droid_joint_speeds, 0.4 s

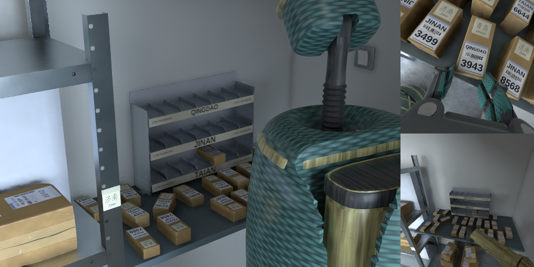R joints 89 73 71 127 -122 -53 43, 646 -310 33, 44 17 -88, 36 -93 0, 57. Torso joints 642. Base. Camera -758 665 910, 85 -40 -35, -43 -90 -1

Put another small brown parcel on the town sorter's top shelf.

[0.21, 0.05, 0.05, 0.07, 0.25, -0.16, -0.10, 0.57, 0.000, 0.000, 0.000, 0.000]
